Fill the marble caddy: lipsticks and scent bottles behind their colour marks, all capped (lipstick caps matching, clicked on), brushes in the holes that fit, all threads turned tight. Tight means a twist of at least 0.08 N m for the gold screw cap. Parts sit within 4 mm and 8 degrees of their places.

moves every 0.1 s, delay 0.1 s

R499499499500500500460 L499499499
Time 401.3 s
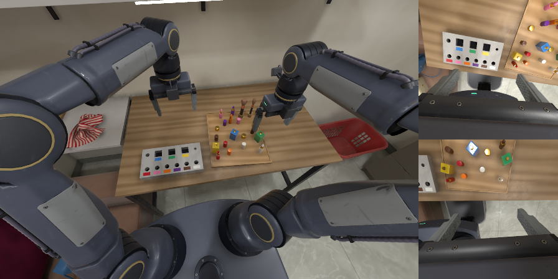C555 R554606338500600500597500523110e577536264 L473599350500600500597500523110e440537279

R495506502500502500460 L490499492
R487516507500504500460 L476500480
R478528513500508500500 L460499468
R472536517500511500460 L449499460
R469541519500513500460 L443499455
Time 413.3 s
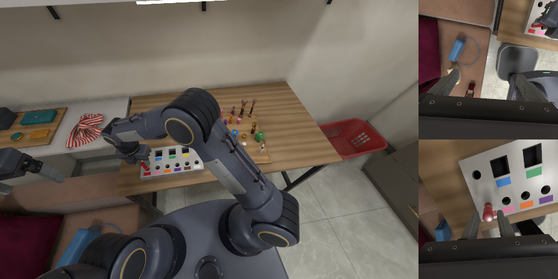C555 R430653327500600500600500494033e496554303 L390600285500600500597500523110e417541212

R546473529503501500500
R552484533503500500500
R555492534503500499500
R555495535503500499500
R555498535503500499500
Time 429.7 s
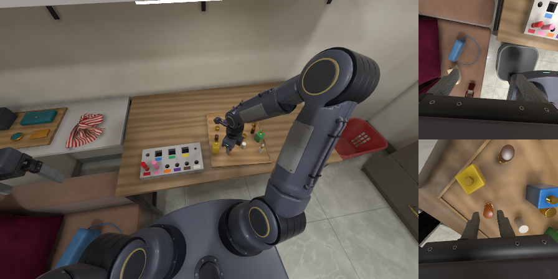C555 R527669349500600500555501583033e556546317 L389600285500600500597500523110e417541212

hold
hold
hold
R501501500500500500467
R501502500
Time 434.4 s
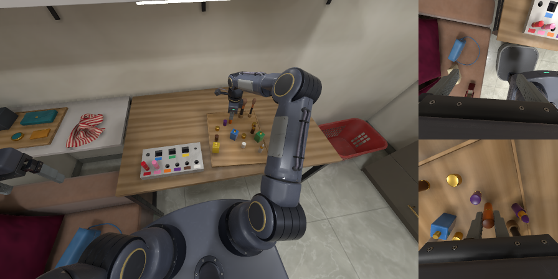C555 R532663402500600501517499599020e558567337 L389600286500600500597500523110e417542213

R490445493500502500500
R480441482500504500500
R468454470500505500500
R459466461500506500500
R453480456499507500500
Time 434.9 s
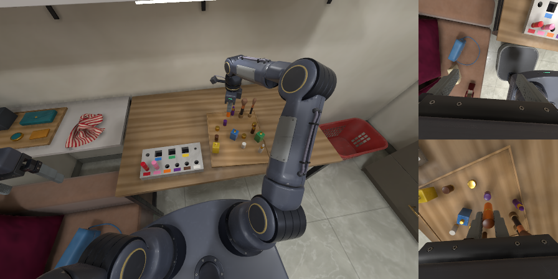C555 R522640392500600500523500597020e555553325 L389599285500600500597500523110e417541212

R450488454499507500500
R450495454500507500500
R450498454500507500500
R451502454500507501500
R450505453500507501500
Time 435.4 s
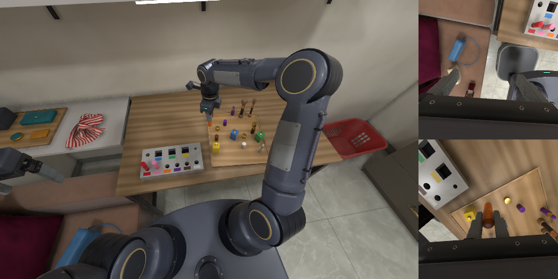C555 R496636369500600500535500594020e546545317 L389599285500600500597500523110e417541212

R452507455500507500500
R450509454499507500500
R450513455499507501500
R452516455500507501500
R454519457500507500500
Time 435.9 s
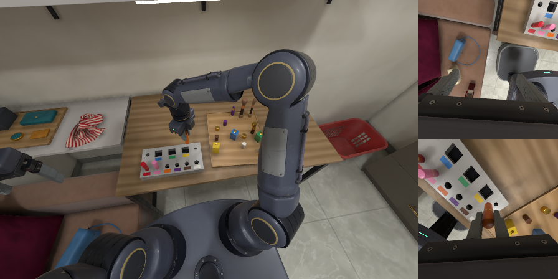C555 R471641346500600500546500589020e530545314 L389599285500600500597500523110e417541212

R456523459500507500500
R465527467500506501500
R477526477500504501500
R489517488
hold
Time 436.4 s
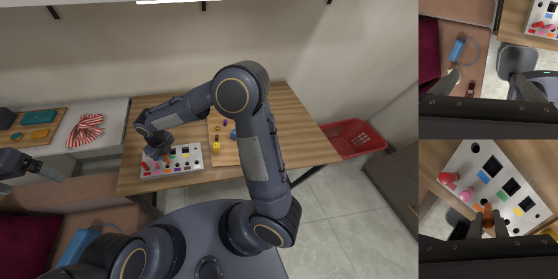C555 R452654330500600500555500584020e513549313 L389600285500600500597500523110e417541212

hold
hold
hold
hold
hold
R502499500
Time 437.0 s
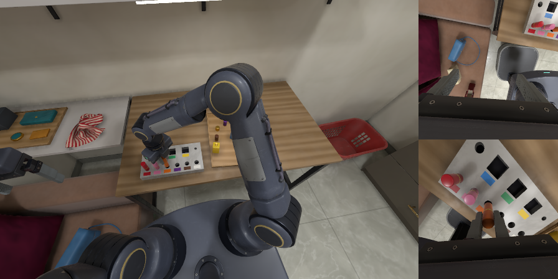C555 R452654330500600500555500584020e513549313 L389600285500600500597500523110e417541212

hold
hold
hold
R501502499
R500505499500501500500
R501508499
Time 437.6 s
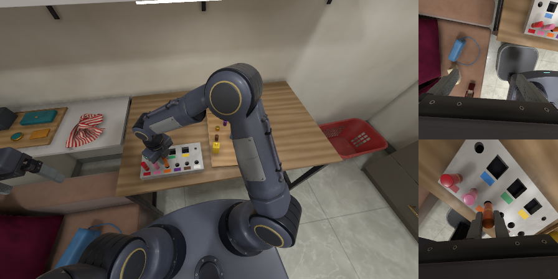C555 R452655330500600500555500583020e513550313 L389600285500600500597500523110e417541212

R501509499
R501510499
R501509500
R501509500
R501508499
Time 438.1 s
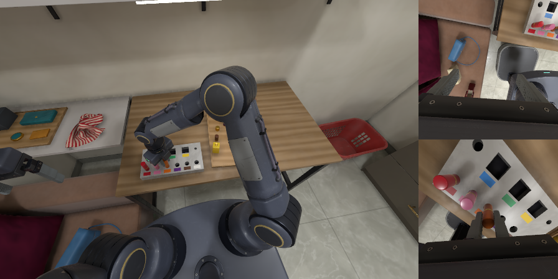C555 R452660330500600500556500583020e510552315 L389600285500600500597500523110e417541212

hold
hold
hold
R501499500500500500514
hold
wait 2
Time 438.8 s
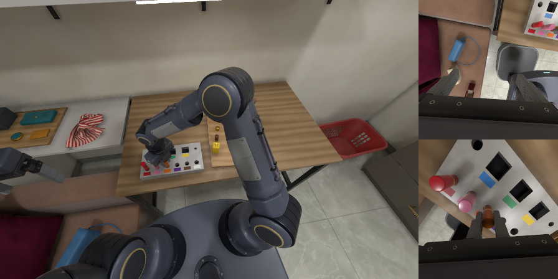C555 R452662330500600500556500583020e510552315 L389600285500600500597500523110e417541212

hold
hold
hold
R501499499
R501497499
R501493499
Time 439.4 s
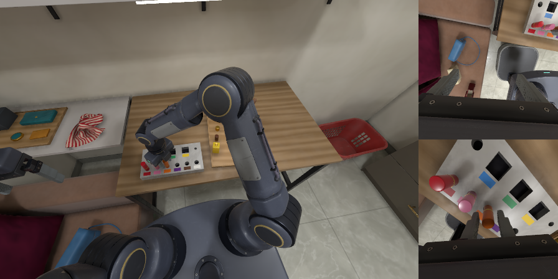C555 R452661330500600500556500583034e510552315 L389600285500600500597500523110e417541212

R501480499
R503467502
R515459513
R529461526
R540473536
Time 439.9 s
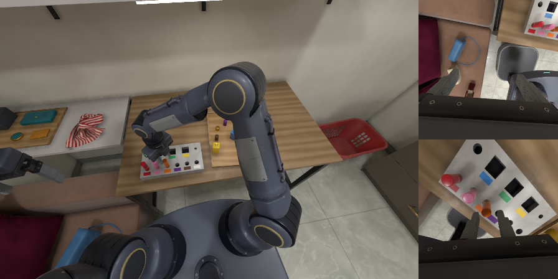C555 R456647334500600500556500583034e521546313 L389600285500600500597500523110e417541212

R545486541
R549495544500500500500
R550500545
R549503544
R548504544
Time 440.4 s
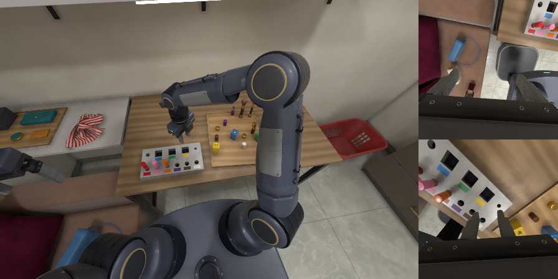C555 R479643355500600500556501583034e537546317 L389600285500600500597500523110e417541212

R548506543
R548508543
R549511545
R548511544e520517519
R548512543
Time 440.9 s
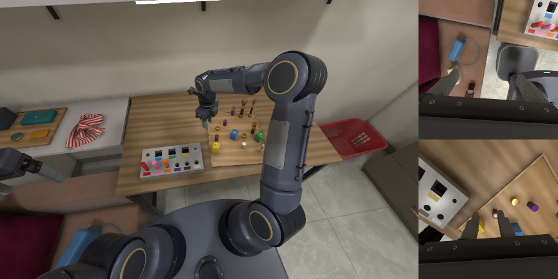C555 R506647380500600499555501583034e547552325 L389600285500600500597500523110e417541212

R547514542
R540515536
R530514527
R516508515
R506502505
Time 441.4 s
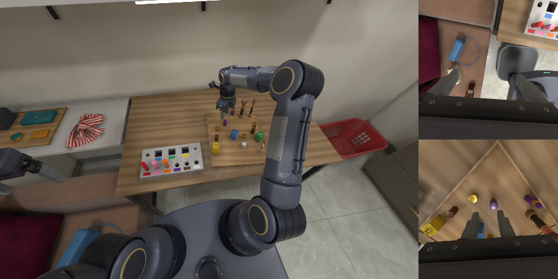C555 R524654396500600499556501583034e553561333 L389599285500600500597500523110e417542212

hold
R500499499
hold
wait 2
R499499499
hold
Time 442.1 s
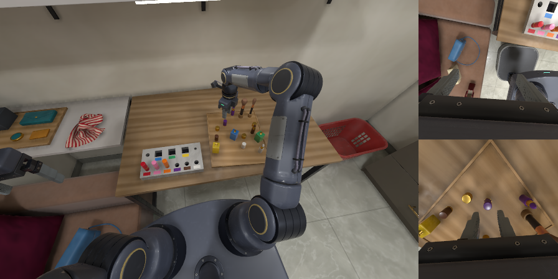C555 R524654397500600500556500583034e553561333 L389599285500600500597500523110e417542212

hold
R500500499
hold
R500510499
R501529499
R501542499
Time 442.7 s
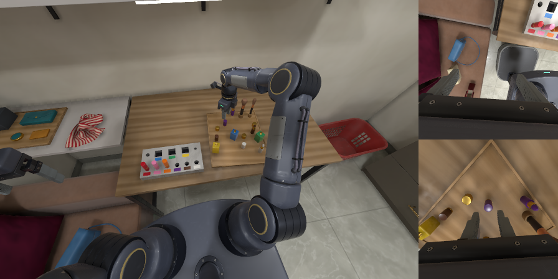C555 R524660397500600500556500583034e552563335 L389599285500600500597500523110e417541212

R501541499
R501528499
hold
R500502499
hold
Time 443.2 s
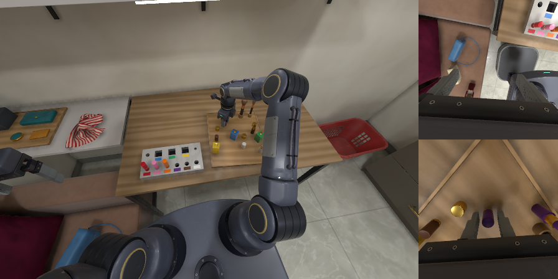C555 R524672397500600500556500583034e551568339 L389599285500600500597500523110e417542212

hold
R500500499500500500466
R500502500
hold
hold
hold
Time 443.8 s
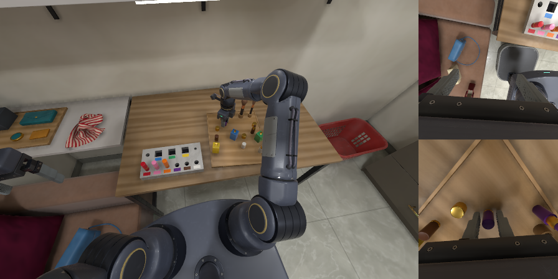C555 R524673397500600500556500583020e551569339 L389599285500600500597500523110e417542212

hold
R500499499
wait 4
R501497500
R503487502500498500500
R505476506500496500500
R511468516500494500500
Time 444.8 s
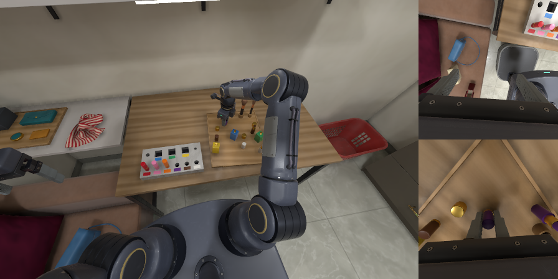C555 R524670397500600500554500584020e552567338 L389599285500600500597500523110e417542212

R517465525500492500500
R521467532500491500500
R522472533500491500500
R520481531500492500500
R517490525500493500500
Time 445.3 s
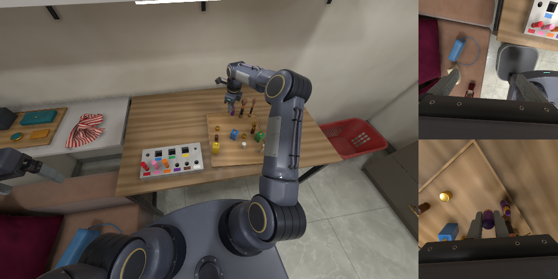C555 R533654412500600499541501591020e554573341 L389599285500600500597500523110e417542212

R510497514
R504499505501499500500
hold
hold
R500508498
